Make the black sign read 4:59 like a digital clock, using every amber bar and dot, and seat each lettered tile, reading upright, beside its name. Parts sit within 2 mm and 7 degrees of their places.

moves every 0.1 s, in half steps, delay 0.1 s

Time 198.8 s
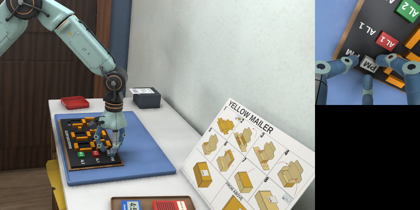C520 R472633507500600499464501593036t500474646i522513646m477513646e402519509

R489430499t500491500
R477420501i505503500
R465418501
R458422501
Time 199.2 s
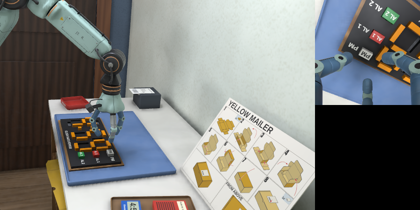C520 R467616507500600499464501593054t500465646i530518646m470517646e391511510

R458432499
R468450500
R479468501
R492486501
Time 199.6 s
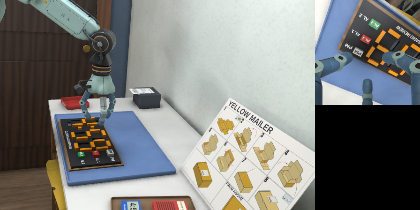C520 R459604507500600499464501593055t500465646i531518646m470518646e381506510

hold
hold
R500500500
hold
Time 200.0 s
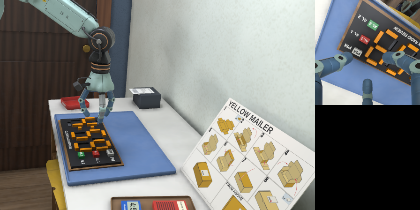C520 R459604507500600499464501593055t500465646i531518646m470518646e380506510

hold
hold
hold
hold
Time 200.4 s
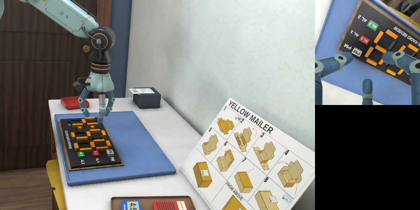C520 R459604507500600499464501593055t500465646i531518646m470518646e380506510

hold
hold
hold
hold
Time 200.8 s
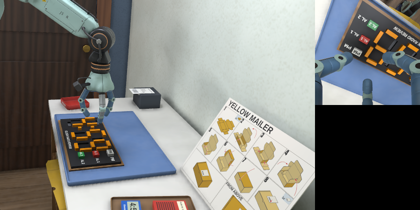C520 R459604507500600499464501593055t500465646i531518646m470518646e380506510

done
